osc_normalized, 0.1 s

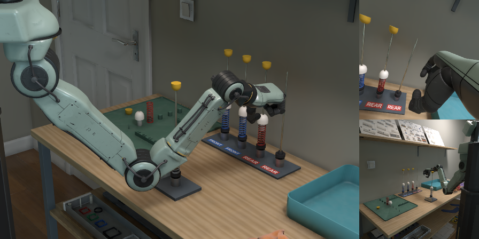R 722 237 245, 19 43 -88, 86 37 36, 24, tips 22 26 129, 22 87 131, 8 52 89, -13 48 79. Base. Camera 432 -1399 947, 1 92 -40, 100 -1 1

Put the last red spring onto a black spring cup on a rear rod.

[-0.114, 0.021, 0.093, 0.015, -0.036, -0.018, 0.58, 0.000, 0.000, 0.000, 0.000, 0.000, 0.000, 0.000, 0.000, 0.000, 0.000, 0.000, 0.000, 0.000, 0.000, 0.000]
